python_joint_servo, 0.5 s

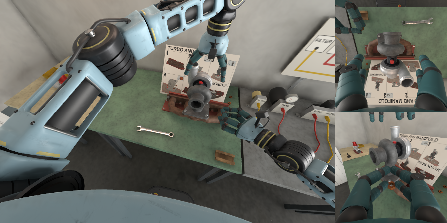R joints -25 70 -3 137 -118 9 -96, 440 -147 235, 68 69 -24, 71 -70 -1, 0, tips 19 -8 130, 19 5 130, -19 15 131, -19 -14 131. L joints 102 -6 -80 48 92 -104 -41, 530 -44 348, 1 1 -100, 9 100 1, 112, tips 19 66 131, 19 -66 131, -19 -66 131, -19 66 131. Torso joints 803. Base. Head 11 54. Camera 125 13 633, 57 12 -81, 20 -98 0
right.servo_j([-0.430, 1.216, -0.060, 2.387, -2.062, 0.150, -1.672])
right.gripper.move(0.000)
right.move_thumb(0.019, -0.008, 0.130)
right.move_index(0.019, 0.005, 0.130)
right.move_middle(-0.019, 0.015, 0.131)
right.move_ring(-0.019, -0.014, 0.131)
left.servo_j([1.780, -0.101, -1.394, 0.834, 1.609, -1.819, -0.709])
left.gripper.move(0.112)
left.move_thumb(0.019, 0.066, 0.131)
left.move_index(0.019, -0.066, 0.131)
left.move_middle(-0.019, -0.066, 0.131)
left.move_ring(-0.019, 0.066, 0.131)
torso.move(0.803)
base.move(0.000, 0.000, 0.000)
head.move(0.200, 0.943)

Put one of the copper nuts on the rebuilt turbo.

right.servo_j([-0.140, 1.079, -0.409, 2.252, -2.090, 0.170, -1.782])
right.move_thumb(0.019, -0.005, 0.129)
right.move_index(0.019, 0.002, 0.129)
right.move_middle(-0.019, 0.010, 0.129)
right.move_ring(-0.019, -0.009, 0.129)
left.servo_j([1.781, -0.100, -1.393, 0.837, 1.609, -1.820, -0.707])
left.move_middle(-0.019, -0.067, 0.131)
left.move_ring(-0.019, 0.067, 0.131)
